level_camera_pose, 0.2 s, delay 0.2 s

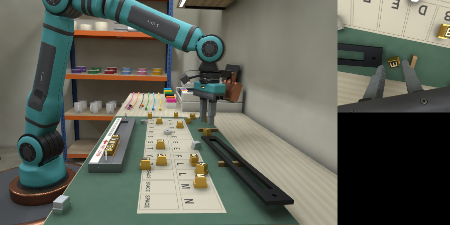R 131 198 784, 0 100 0, -46 0 89, 32. Camera 263, 1 22 98, 100 -3 0
R533549446500600500454500589032

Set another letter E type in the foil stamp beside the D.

R533555446500600499455501589032
